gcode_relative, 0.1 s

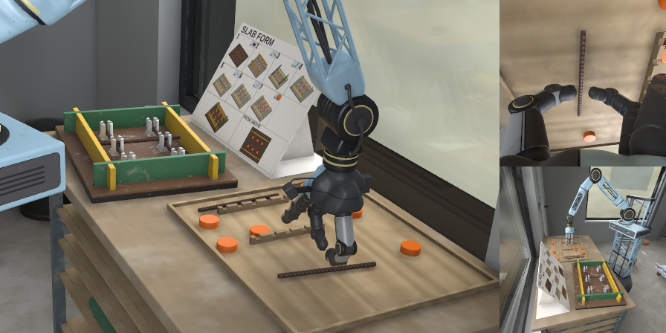R 597 -316 847, 2 5 -100, 47 88 5, 19, tips 0 -23 158, 30 121 160, 0 20 160, -30 124 157. Camera -492 -1059 1556, 70 60 -39, 67 -74 6

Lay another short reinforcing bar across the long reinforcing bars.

G91 G1 X1.0 Y-1.0 Z-8.4 A0.0 B0.0 C0.0 S19.2
